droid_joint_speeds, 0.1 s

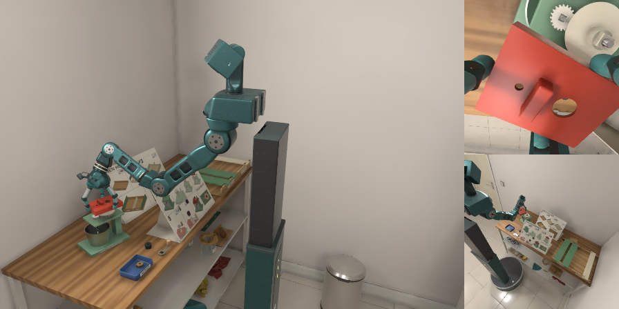R joints -2 41 84 35 -100 133, 597 78 1084, 0 0 -100, -46 -89 0, 104, tips 0 -59 153, 52 30 153, -53 31 152. Torso joints 796. Base. Camera -343 1187 1861, 28 -89 -37, -95 -31 2

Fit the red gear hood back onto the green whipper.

[0.23, 0.47, -1.06, 0.12, 0.23, -0.66, 0.40, 0.000, 0.000, 0.000, 0.000, 0.000, 0.000, 0.000, 0.000, 0.000, 0.000, 0.000, 0.000, 0.00]
